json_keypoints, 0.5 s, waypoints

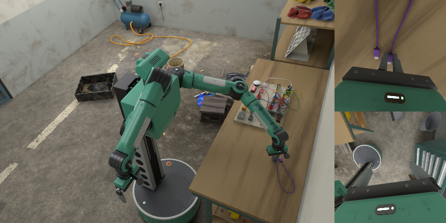R 262 -538 419, 0 0 -100, 0 -100 0, 110. L 761 175 24, 0 0 -100, -84 -55 0, 15. Base. Camera 822 -963 1471, -42 60 -68, 87 48 -12
{"right": {"points": [262.7, -538.6, 539.1, 262.2, -473.5, 419.1, 262.3, -603.5, 419.0]}, "left": {"points": [760.5, 174.6, 144.0, 746.0, 165.5, 23.9, 775.1, 184.5, 24.0]}, "base": [0.0, 0.0, 0.000]}

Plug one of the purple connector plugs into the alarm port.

{"right": {"points": [261.6, -537.4, 539.8, 261.3, -472.4, 419.8, 261.3, -602.4, 419.8]}, "left": {"points": [692.5, 242.4, 148.4, 682.4, 240.8, 28.4, 702.1, 244.3, 28.4]}}
